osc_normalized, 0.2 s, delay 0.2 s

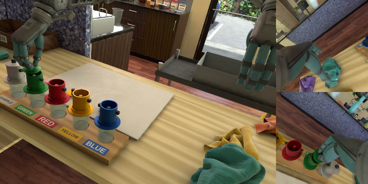R 677 -389 183, 0 0 -100, 100 -5 0, 6, tips 15 37 124, 24 57 125, 6 59 125, -10 43 56. L 596 207 323, 0 0 -100, -100 0 0, 96, tips 15 12 123, 21 -106 124, 4 -106 125, -13 -107 122. Camera 1085 153 471, -81 -32 -49, -44 88 15

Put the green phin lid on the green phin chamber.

[-0.007, 0.006, -0.014, 0.000, 0.000, 0.000, 1.00, -0.001, -0.023, 0.010, 0.004, 0.011, 0.012, -0.004, 0.012, 0.006, 0.000, 0.000, 0.000, 0.000, 0.000, 0.000, 0.000, 0.000, 0.000, -1.00, 0.000, 0.000, 0.000, 0.000, 0.000, 0.000, 0.000, 0.000, 0.000, 0.000, 0.000, 0.000]
